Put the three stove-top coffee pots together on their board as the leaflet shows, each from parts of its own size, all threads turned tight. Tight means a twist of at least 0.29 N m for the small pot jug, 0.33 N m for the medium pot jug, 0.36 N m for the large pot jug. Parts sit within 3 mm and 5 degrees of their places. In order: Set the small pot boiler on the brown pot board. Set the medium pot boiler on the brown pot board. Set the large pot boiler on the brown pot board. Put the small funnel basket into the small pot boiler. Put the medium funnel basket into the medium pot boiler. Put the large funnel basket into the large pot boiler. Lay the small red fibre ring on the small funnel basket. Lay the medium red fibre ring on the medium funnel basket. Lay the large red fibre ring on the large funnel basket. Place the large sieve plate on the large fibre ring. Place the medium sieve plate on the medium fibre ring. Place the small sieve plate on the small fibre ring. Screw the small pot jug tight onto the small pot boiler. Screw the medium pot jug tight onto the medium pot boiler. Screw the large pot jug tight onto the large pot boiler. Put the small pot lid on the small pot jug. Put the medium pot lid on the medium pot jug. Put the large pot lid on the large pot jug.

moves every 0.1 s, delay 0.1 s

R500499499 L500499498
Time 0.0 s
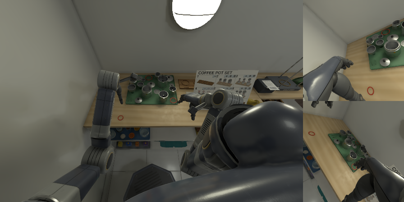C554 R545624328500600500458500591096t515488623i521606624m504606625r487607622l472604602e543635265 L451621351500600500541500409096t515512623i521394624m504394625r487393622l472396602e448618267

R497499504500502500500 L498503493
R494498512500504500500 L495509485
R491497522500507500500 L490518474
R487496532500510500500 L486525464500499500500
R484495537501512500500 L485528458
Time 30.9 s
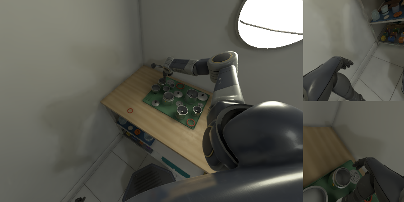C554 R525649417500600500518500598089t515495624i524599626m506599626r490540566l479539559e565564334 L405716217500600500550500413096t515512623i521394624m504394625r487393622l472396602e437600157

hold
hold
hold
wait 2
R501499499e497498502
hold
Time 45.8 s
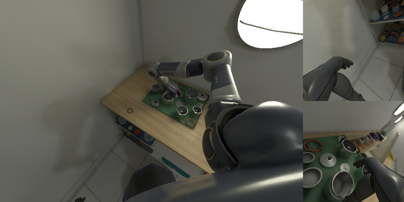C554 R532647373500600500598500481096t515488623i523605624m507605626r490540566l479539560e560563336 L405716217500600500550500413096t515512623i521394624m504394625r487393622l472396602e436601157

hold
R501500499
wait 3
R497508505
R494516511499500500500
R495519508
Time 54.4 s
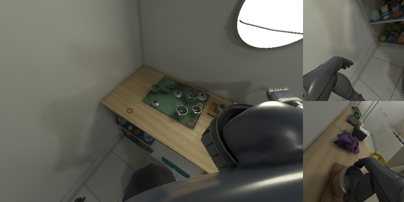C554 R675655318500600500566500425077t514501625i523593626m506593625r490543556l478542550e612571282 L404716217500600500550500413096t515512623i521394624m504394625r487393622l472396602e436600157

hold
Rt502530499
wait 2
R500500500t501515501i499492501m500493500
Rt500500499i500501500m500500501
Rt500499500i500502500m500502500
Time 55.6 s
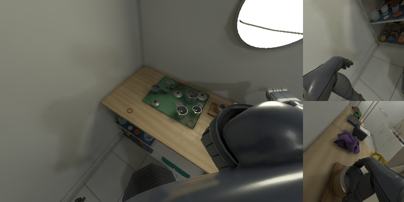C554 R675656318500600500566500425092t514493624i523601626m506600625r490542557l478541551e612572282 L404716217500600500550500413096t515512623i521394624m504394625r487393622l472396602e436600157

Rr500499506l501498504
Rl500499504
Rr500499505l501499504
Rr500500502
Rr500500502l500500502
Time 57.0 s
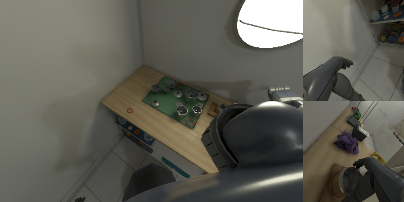C554 R675653318500600500566500425096t515490623i523604625m506604625r490541566l479539559e613570281 L404716217500600500550500413096t515512623i521394624m504394625r487393622l472396602e436600157

R499486500
R499493500
hold
hold
hold
hold
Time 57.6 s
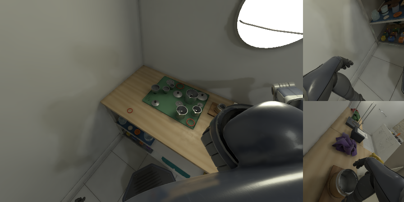C554 R675647318500600500566500425096t515490623i523604625m506604625r490541566l479539559e614567279 L404716217500600500550500413096t515512623i521394624m504394625r487393622l472396602e436600157

hold
R498499499
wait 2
R499499500
hold
R499497501t500512501i500489501m500492500
R498494501500499500500t500516501i500486501m500488500e501494501
R495491504500497500500i500487500m500488500e501490498
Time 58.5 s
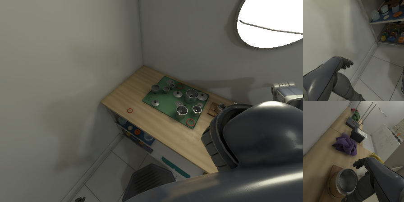C554 R675647318500600500566500425088t515496624i523597626m506600625r490541566l479539559e614567279 L404716217500600500550500413096t515512623i521394624m504394625r487393622l472396602e436600157

R490491509500495500500t500511500i500490500m500488500e501491498
R487492513500493500500t500506500i500496500m500489500e500491497
R484493516500491500500t500506500i500495500m500495500e500491497
R481493520500489500500t500501500i500501500e500490499
R478493523500487500500t500509500i500496500m500497500r500500499l500500499
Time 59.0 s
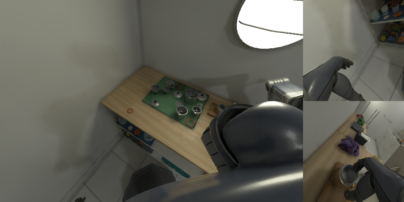C554 R669644324500600500574500433060t515510624i523586626m506584625r490541566l479539559e614563278 L404717217500600500550500413096t515512623i521394624m504394625r487393622l472396602e436601158

R475494525500485500500t500501500m500497500r500499500l501500500
R472494527500484500500t500508499i500495499m500495499r500500499l500500499
R469495529500483500500t500497500i500499500m500499500r500500501l500500501e498490506
R468495530501482500500
R468496529500482501500
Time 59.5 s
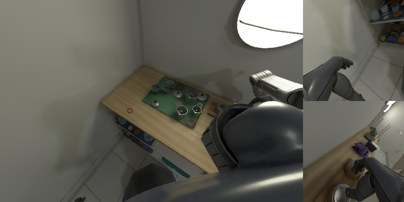C554 R654640340501600500592499460051t515515624i523581625m506581625r490540566l478539559e614557280 L404716217500600500550500413096t515512623i521394624m504394625r487393622l472396602e436600157

R468496529500482501500m500501500
R467497528500482500500e497495509
R466498527500481500500e496493512
R466498527501482500500
R466498527501482500500
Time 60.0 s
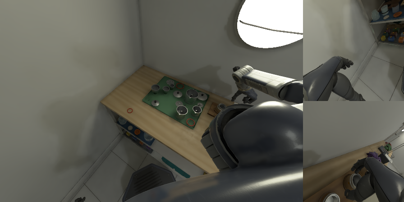C554 R636639356500600499600500494055t515512625i523582626m506582625r490540566l478539560e612554286 L404716217500600500550500413096t515512623i521394624m504394625r487393622l472396602e436600157

R466498526500482500500
R465499525500482500500e495499513
R465499525500482500500e494497514
R465499524500482501500e494499514
R465500524501482501500e494500513
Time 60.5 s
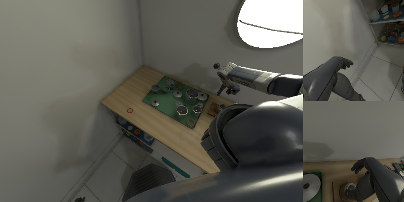C554 R617638370500600499596500529055t515512625i523582626m506582625r490540566l478539560e610554293 L404716217500600500550500413096t515512623i521394624m504394625r487393622l472396602e436600157

R464500523501481500500e493502515
R464500522500481500500e492502516
R463501522500482500500e492503515
R463502522501482500500e491502515
R463502521501482500500
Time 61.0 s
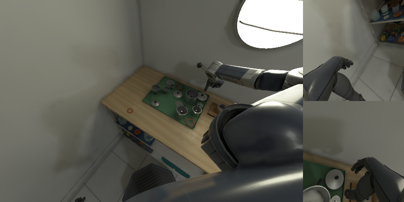C554 R597639383500600500580500560055t515512625i523582626m506582625r490540566l478539560e606555301 L404716217500600500550500413096t515512623i521394624m504394625r487393622l472396602e436601157

R462501520500482500500
R462502520500482501500
R462504519500482501500e489505515
R462504518501482500500e487505517
R461505518501482500500e485505518
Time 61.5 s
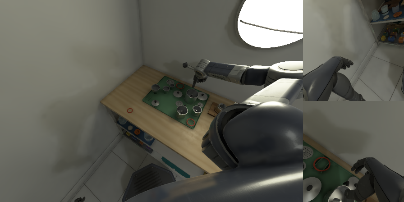C554 R576641395500600499554501584055t515512625i523582626m506582625r490540566l478539560e600557310 L404716217500600500550500414096t515512623i521394624m504394625r487393622l472396602e436600157

R461506518500482500500
R461508517500482500500
R460509516501482501500
R461512515501483501500e482510515
R465515514501484500500
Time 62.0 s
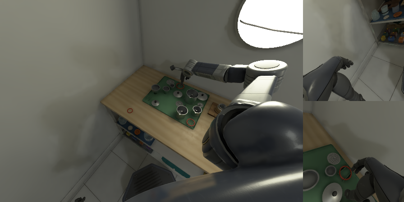C554 R554646405500600500522501598055t515512625i523582626m506582625r490540566l478539560e591562319 L405716217500600500550500413096t515512623i521394624m504394625r487393622l472396602e436600157

R473518510500488500500
R483518505500493500500
R492512502501496500500
R498505500
hold
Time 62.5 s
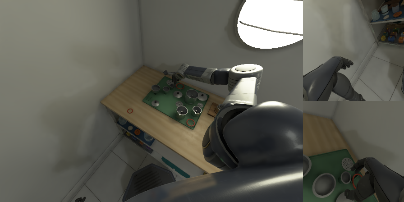C554 R543655409500600499506500600055t515512625i523582626m506582625r490540566l478539560e583569324 L405717217500600500550500413096t515512623i521394624m504394625r487393622l472396602e436601157

hold
hold
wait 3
R501499498
hold
hold
